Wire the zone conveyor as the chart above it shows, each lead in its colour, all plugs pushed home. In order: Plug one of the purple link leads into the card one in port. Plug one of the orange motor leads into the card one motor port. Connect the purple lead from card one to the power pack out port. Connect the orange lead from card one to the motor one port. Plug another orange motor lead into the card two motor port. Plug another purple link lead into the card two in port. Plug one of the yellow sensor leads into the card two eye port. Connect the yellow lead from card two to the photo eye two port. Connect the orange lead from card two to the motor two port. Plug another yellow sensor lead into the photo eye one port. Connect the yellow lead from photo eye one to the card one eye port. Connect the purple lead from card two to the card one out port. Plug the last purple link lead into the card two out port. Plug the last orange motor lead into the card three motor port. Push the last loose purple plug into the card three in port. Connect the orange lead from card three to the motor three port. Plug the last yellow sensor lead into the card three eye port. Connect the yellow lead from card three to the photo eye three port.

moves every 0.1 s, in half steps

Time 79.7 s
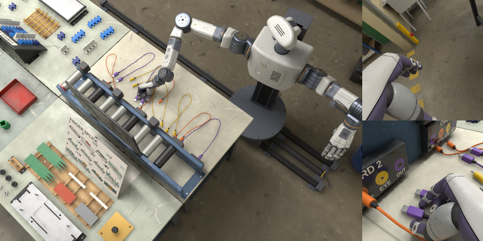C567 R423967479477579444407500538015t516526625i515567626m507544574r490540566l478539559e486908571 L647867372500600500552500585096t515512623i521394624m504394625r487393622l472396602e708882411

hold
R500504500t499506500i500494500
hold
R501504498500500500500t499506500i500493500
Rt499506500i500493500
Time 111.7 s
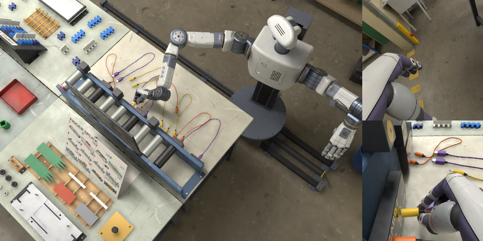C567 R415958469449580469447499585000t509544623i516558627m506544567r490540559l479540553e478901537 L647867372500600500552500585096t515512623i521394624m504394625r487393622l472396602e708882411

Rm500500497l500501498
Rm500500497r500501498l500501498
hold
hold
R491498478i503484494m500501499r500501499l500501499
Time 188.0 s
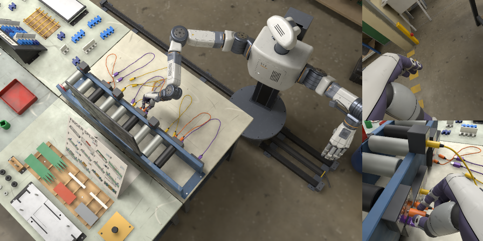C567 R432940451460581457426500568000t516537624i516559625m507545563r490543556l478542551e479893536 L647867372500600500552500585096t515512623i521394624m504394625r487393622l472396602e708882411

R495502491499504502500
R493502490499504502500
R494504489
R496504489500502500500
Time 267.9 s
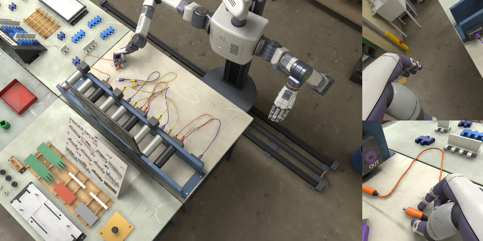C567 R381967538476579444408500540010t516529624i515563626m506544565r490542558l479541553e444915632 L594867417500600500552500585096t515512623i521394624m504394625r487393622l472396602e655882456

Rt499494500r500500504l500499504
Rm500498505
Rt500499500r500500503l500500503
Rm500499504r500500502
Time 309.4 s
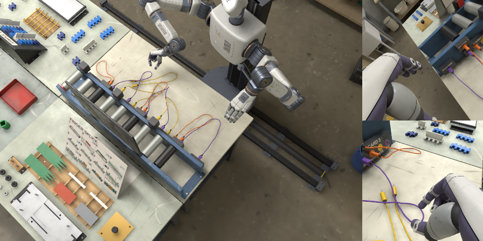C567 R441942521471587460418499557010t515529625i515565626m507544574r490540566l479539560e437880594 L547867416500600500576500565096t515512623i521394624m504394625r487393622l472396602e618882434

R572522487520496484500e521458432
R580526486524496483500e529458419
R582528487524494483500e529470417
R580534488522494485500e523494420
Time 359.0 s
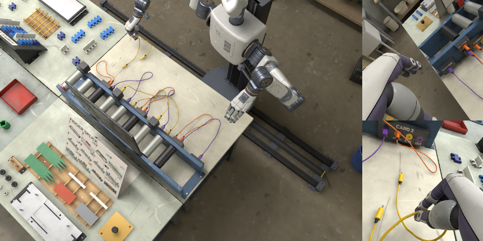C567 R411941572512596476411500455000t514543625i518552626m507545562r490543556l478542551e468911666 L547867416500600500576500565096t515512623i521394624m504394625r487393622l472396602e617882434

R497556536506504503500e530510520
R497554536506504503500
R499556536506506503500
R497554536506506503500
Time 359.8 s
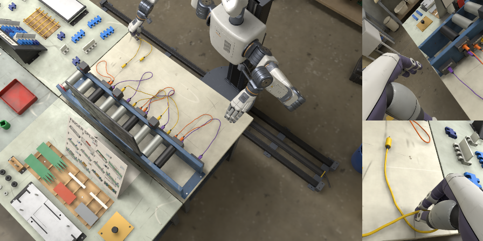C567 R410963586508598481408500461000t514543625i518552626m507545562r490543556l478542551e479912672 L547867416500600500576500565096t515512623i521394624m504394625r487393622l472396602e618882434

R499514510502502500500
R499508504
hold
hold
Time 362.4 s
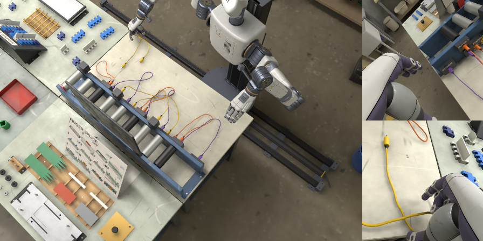C567 R410961588508598482408500461040t515509625i515584625m506544574r490540566l478539560e479913672 L547867416500600500576500565096t515512623i521394624m504394625r487393622l472396602e617882434

R500490500
R500492500
R500494500
R500492500
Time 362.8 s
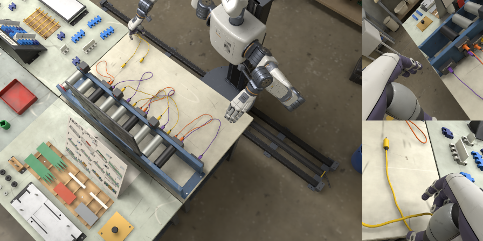C567 R410959588508598482408500462040t515509625i515584625m506544574r490540566l478539560e479913672 L547867416500600500576500565096t515512623i521394624m504394625r487393622l472396602e617882434

R500492500
R500486500
R498476498
R498462498
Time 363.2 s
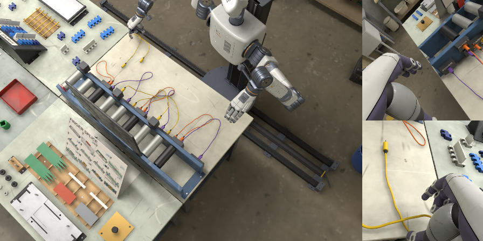C567 R410956587508598482408500462040t515509625i515584625m506544574r490540566l478539560e479913672 L547867416500600500576500565096t515512623i521394624m504394625r487393622l472396602e617882434

R496446497
R498444498
R499456496
R498472498
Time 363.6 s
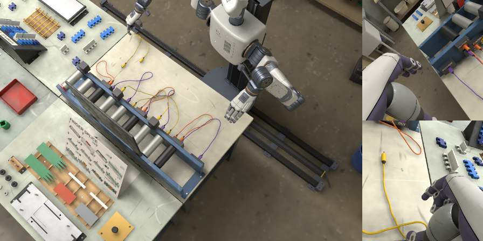C567 R410946587507598482408500462040t515509625i515584625m506544574r490540566l478539560e477913671 L547867416500600500576500565096t515512623i521394624m504394625r487393622l472396602e617882434

hold
hold
hold
R499502494498504500500t500511500i500488500
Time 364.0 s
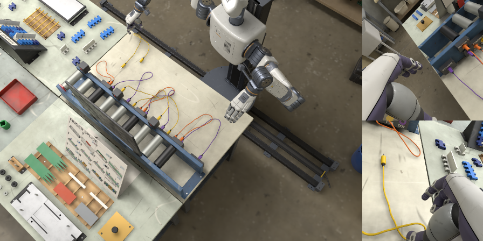C567 R409944587508598482408500462040t515509625i515584625m506544574r490540566l478539560e477912671 L547867416500600500576500565096t515512623i521394624m504394625r487393622l472396602e617882434

R496504485496510501500
R491508475490518501500t500510500i500488500
R486510466486526500500t500507500i500495500
R483512459484530502500t500502500i500496500
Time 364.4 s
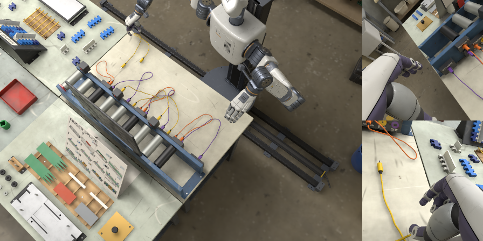C567 R407945582505597475404498474021t515521625i515571625m506543574r490540566l478539560e474912670 L547867416500600500576500565096t515512623i521394624m504394625r487393622l472396602e617882434

R484514456484532502500t501503500
R484514456484534502500t501504499i500495499m500500499
R484514456482534502500t500501500i499500500m501500500
R484512456482534502500t500501500m500500501
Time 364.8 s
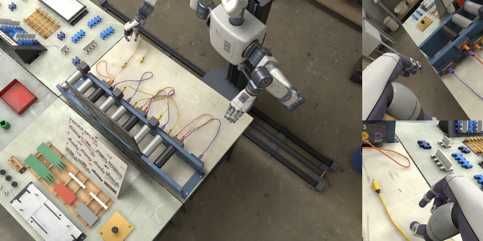C567 R403948572496593463400495498016t515525624i515568625m506543574r490540566l478539560e467910665 L547867416500600500576500565096t515512623i521394624m504394625r487393622l472396602e617882434

R486514456482534502500m500500501
R486514454482534502500
R484514454482532502500
R484514456484532500500
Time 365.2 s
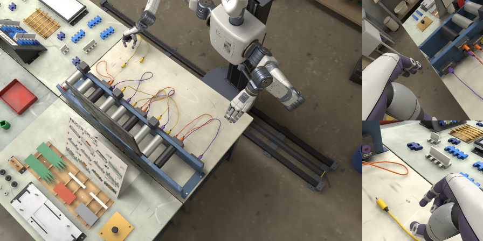C567 R400950563486588454402495520017t515525625i515570625m506543575r490540566l478539560e458909658 L547867416500600500576500565096t515512623i521394624m504394625r487393622l472396602e617882434

R484514456484534500500e450488447
R484518452484536502500e448484439 Le502496500
R482524449486534502500
R478534449490532501500
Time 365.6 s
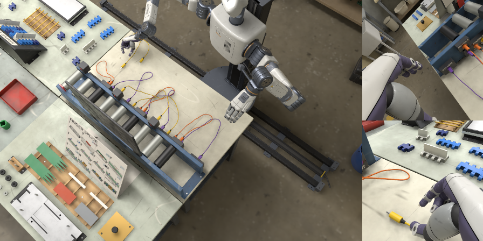C567 R396954551471581449412498547017t515525625i515570625m506543575r490540566l478539560e447906645 L547867416500600500576500565096t515512623i521394624m504394625r487393622l472396602e618882434

R480542451494528499500
R483538461498522500500
R489526476500514500500
R495512489
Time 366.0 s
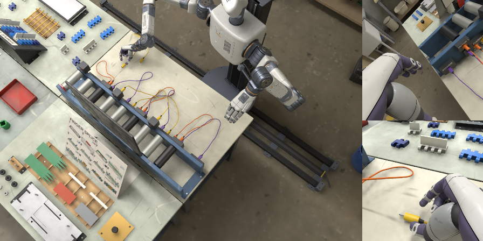C567 R392962543463580452421500561017t515525625i515570625m506543575r490540566l478539560e439907631 L547867416500600500576500565096t515512623i521394624m504394625r487393622l472396602e618882434

R501504496500502500500
R500500500
hold
hold
hold
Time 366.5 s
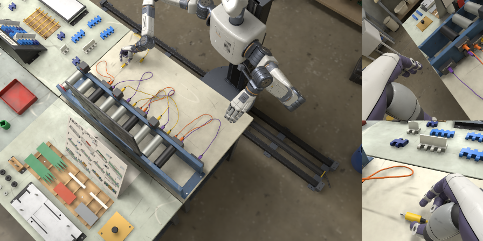C567 R391962542463580452421500562017t515525625i515570625m506543575r490540566l478539560e439907630 L547867416500600500576500565096t515512623i521394624m504394625r487393622l472396602e618882434

R497512496t500506500i501495500
R493524489500502500500
R493528491t500505500i500495500
R499524496t500505500i500495500
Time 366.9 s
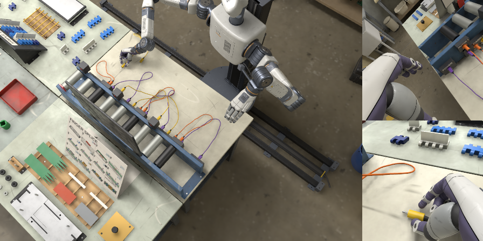C567 R390966541462580453422500562009t515530625i516565625m506543575r490540566l478539560e438909627 L547867416500600500576500565096t515512623i521394624m504394625r487393622l472396602e618882434

R500514502t500505500i500495500
Rt499505500i500495500
Rt499505500i501495500
R500506500t499504499i501496499
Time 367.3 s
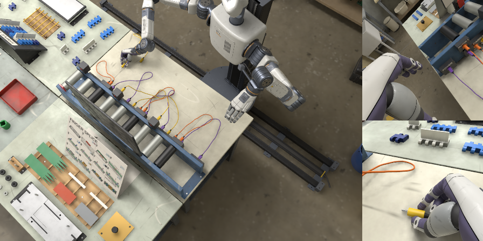C567 R390967541462579452422500562003t516534625i516561626m506543575r490540566l478539560e438909627 L547867416500600500576500565096t515512623i521394624m504394625r487393622l472396602e618882434

Rt500512496i502488496m500500497r500500498l501500498
Rt501519492i503481492r500500497
R498506500t500522491i503480491m500500497r500500497l501500497
Rt500522491i503479491m500500497r500500497
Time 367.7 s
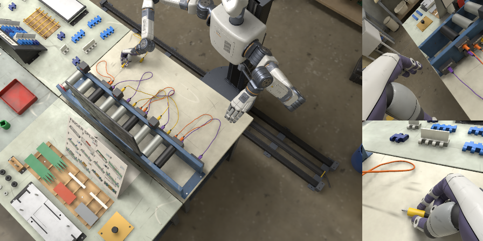C567 R390968541462579452422500562001t517535624i516559625m506544571r490540563l479539557e438909627 L547867416500600500576500565096t515512623i521394624m504394625r487393622l472396602e618882434

R500502500i503480492m500500497r500500497l501500498
R500496502t501522492m500500497r500500497l500500498
R500486502m500500497r500500497l500500498
R498472498t501518493i503482493m500500497l500500498
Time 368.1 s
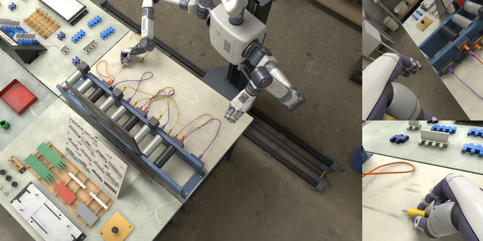C567 R390966541462580453422500562001t516536624i516559625m507544568r490540559l479539554e438909627 L547867416500600500576500565096t515512623i521394624m504394625r487393622l472396602e618882434

R489454491500502500500t500512496i502488496m500500497r500501497l500501498
R478440481502504500500t500510497i501490497m500500497l500501498e494472483
R467434472502506500500i502490497m500500497
R460434465502508498500t501510497m500501498r499501499l500501499
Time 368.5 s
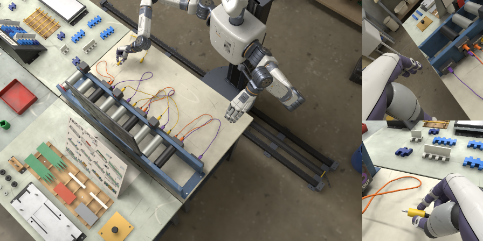C567 R385953537461580455424499565002t516535624i516560626m507544564r490541557l479540552e437904624 L547867416500600500576500565096t515512623i521394624m504394625r487393622l472396602e617882434

R455442458502508498500m500501498l500501499
R452452453500508500500
R450470447r500502499
R449484443
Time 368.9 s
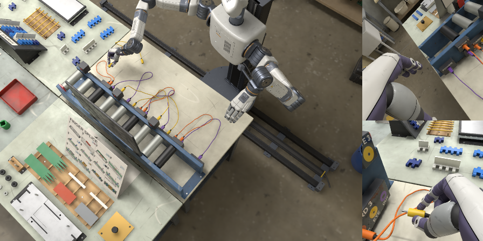C567 R376945528460581457427500568002t516535624i516560626m507545562r490542556l478541551e434900611 L547867416500600500576500565096t515512623i521394624m504394625r487393622l472396602e617882434

R449496441t501511496i501489496
R453504445t502514496i502487496
R465520459t502516495i502485495
R479536475t503518494i503483494
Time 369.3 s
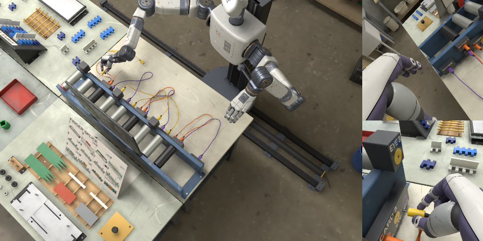C567 R366946516460581457427500568002t516536624i516560626m507545562r490543556l478541551e432901598 L547867416500600500576500565096t515512623i521394624m504394625r487393622l472396602e617882434

R489546491t502519493i503480492
R496542497t502513496i502487495
R500538500t501509497i501490497
R500528500t500510497
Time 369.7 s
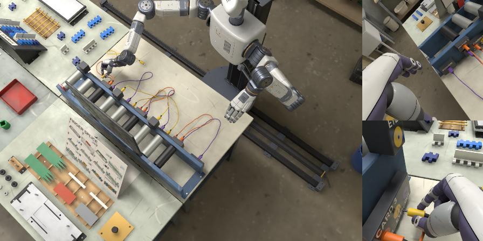C567 R365955515459580457427500568002t516535625i516560626m507545562r490543556l478541551e432905595 L547867416500600500576500565096t515512623i521394624m504394625r487393622l472396602e617882434

R500516500
hold
hold
hold
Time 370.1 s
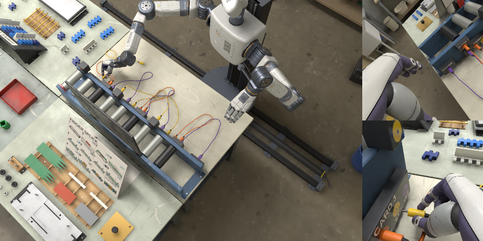C567 R365957515459580457427500568002t516535625i516560626m507545562r490543556l478541551e432906595 L547867416500600500576500565096t515512623i521394624m504394625r487393622l472396602e617882434

R500500500
hold
hold
R498500498500504500500
R499500494
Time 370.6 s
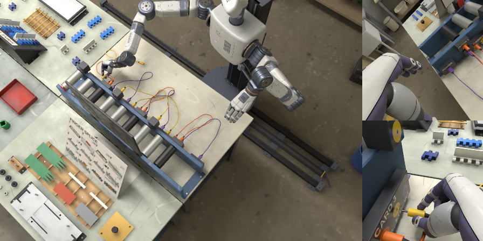C567 R364957515459580457428500569002t516535625i516560626m507545562r490543556l478541551e432906594 L547867416500600500576500565096t515512623i521394624m504394625r487393622l472396602e617882434

R499502492500506500500
R497500494
R495500493
R493500491500502500500
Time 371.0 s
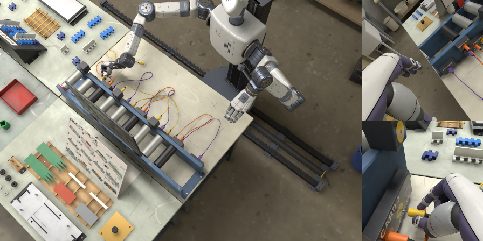C567 R364957513458580458430500571002t516535625i516560626m507545562r490543556l478541551e432906592 L547867416500600500576500565096t515512623i521394624m504394625r487393622l472396602e617882434

R493500491
R493500491
hold
Rt501511496i502488496
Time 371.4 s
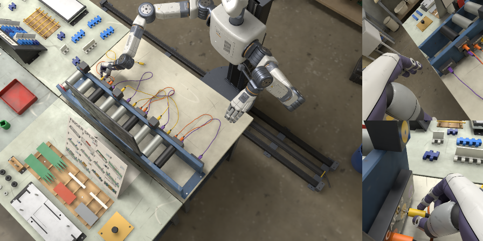C567 R363957512457580459430500571002t515535624i516560626m507545562r490543556l478541551e432907589 L547867416500600500576500565096t515512623i521394624m504394625r487393622l472396602e617882434

Rt501513495i502486495
Rt502516495i503484494
Rt503521492i504479491m500500501
R498502498500502500500t504527489i505473488
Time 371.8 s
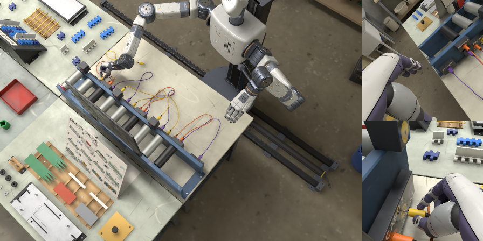C567 R363957512457580459430500572001t515536624i517559626m507545563r490543556l478541551e432907589 L547867416500600500576500565096t515512623i521394624m504394625r487393622l472396602e617882434

R499502496t504529487i505471486
R499502494
R497502494500502500500
R497504494
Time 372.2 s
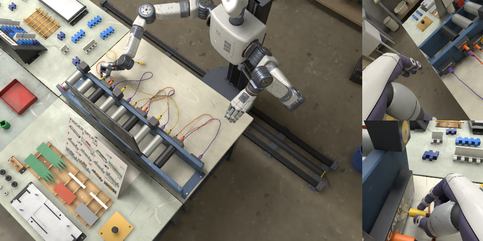C567 R362957512457580459432500573000t514537624i516559625m507545563r490543556l478541551e432907588 L547867416500600500576500565096t515512623i521394624m504394625r487393622l472396602e617882434

R497504492500502500500
hold
R495502491500502500500
R495502489
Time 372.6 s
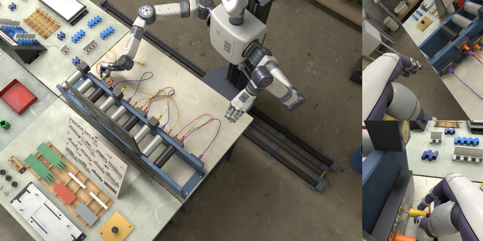C567 R362957511456580460433500574000t513537624i516559625m507545563r490543556l478541551e433907587 L547867416500600500576500565096t515512623i521394624m504394625r487393622l472396602e617882434

R496504487
R495504489500502500500
hold
hold
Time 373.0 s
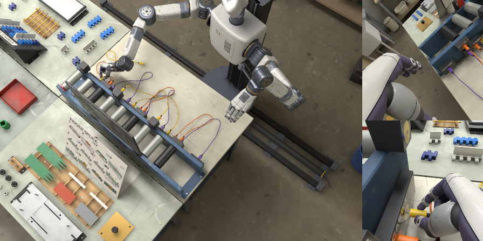C567 R362957511455580461434500575000t512537624i516559625m507545563r490543556l478541551e433907585 L547867416500600500576500565096t515512623i521394624m504394625r487393622l472396602e617882434

R495506489t508528487m500500499
Rt509534483i507465481
R496506487500500500500t509536481i508464479
R494506485i508463479
R494506485500500500500t510536481
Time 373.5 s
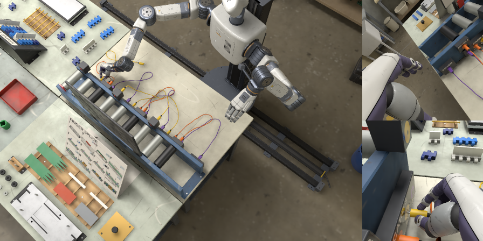C567 R362957510455580462435499576000t512538623i516559625m507545562r490543556l478541551e433907584 L548867416500600500576500565096t515512623i521394624m504394625r487393622l472396602e617882434

R494506485500500500500
R492508483
R492508483500500500500
R492508483t509535481
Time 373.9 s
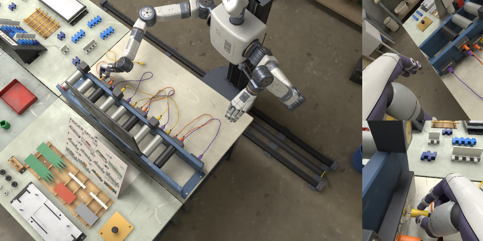C567 R361957510454581463436499577000t510539623i516559625m507545562r490543556l478541551e433907583 L548866417500600500576500565096t515512623i521394624m504394625r487393622l472396602e617882434

R492508481498500500500
R492510481
R492512483
hold
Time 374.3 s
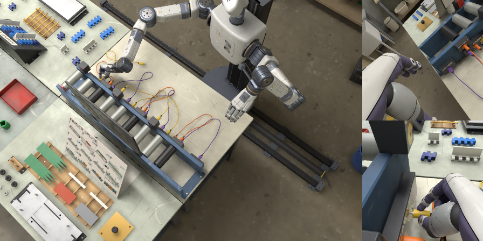C567 R361956509453580463437499577000t507540622i516558625m507545562r490543556l478541551e433907581 L548866417500600500576500565096t515512623i521394624m504394625r487393622l472396602e617882434

hold
hold
hold
R497508494500498498500
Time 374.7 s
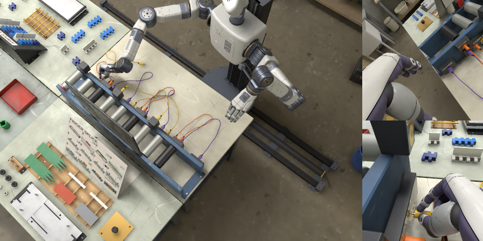C567 R361956509453580462436499577000t508543621i516557625m507545562r490543556l478541551e433907581 L548866416500600500576500565096t515512623i521394624m504394625r487393622l472396602e617882434

R500504502502500498500t510529485i507466480
R500506502t509525486i507467481m500500501
R500506502500500500500t509527485i507466480
hold
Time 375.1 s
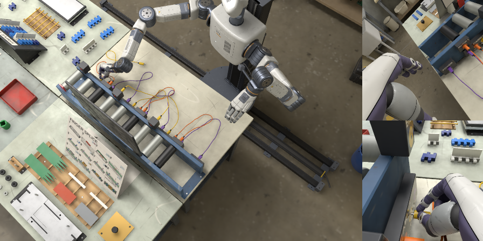C567 R361955509453580463437499577000t511545621i517556625m507545563r490543556l478541551e433907582 L547867416500600500576500566096t515512623i521394624m504394625r487393622l472396602e618882434

hold
R500504500t508527485
R503504504t507519492i504475487m500500502r500499502l500499501
R515512524498492500500t505500500i501493497m500500504r500499503l501499503
R529522542498484500500t503487503i498508501m500498508r500498508l501498507
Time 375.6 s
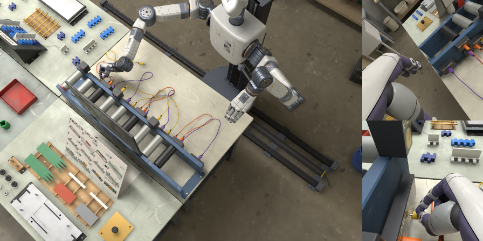C567 R362955511454580461435499576000t512545621i518552624m507545565r490542557l478541552e433906586 L547867416500600500576500565096t515512623i521394624m504394625r487393622l472396602e617882434

R522524535t503485503i498511502m499499509r500499505l500499504e496498558
R508516513i497510501m500498505
Ri499504501m500500502r500500502l500500502
Rm500501501
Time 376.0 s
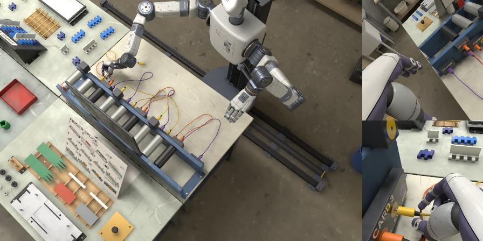C567 R365958515456580459431500573007t515531624i515564625m507543573r490541563l478539557e432906593 L547867416500600500576500565096t515512623i521394624m504394625r487393622l472396602e618882434

Rr500500502l501500502
Rt500506500i501493499r500499502l501500501
R500500502t500505500
R502502502500502500500t500505500i501494500l500500501
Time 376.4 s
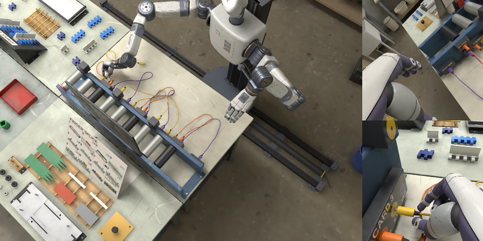C567 R365958515456580459432500573004t515533624i516560626m506544574r490540565l479539559e432906593 L547867416500600500576500565096t515512623i521394624m504394625r487393622l472396602e618882434

R502500500500504500500t500504500i500496500
R500500500500506500500t500504500i500496500
R500500498500506500500t500504500i501494500
R500502498500504500500t501503499i501496499
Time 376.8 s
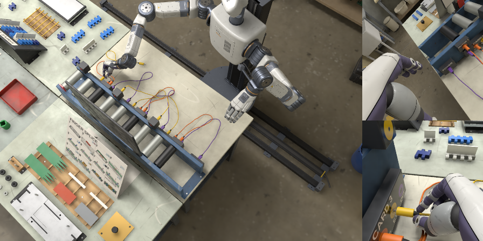C567 R365958516455580460434500575000t515537625i516556626m506544574r490540566l479539560e432906591 L547867416500600500576500565096t515512623i521394624m504394625r487393622l472396602e618882434

R498500498500504500500t501509498i502490497m500500498r500500498l500500498
R495500495500506500500t501514496i502486495m500500497r500500497l501500497
R492498487500508500500i502486495m500500497r500500497
R490500481500512500500m500500497r500500497l501501497
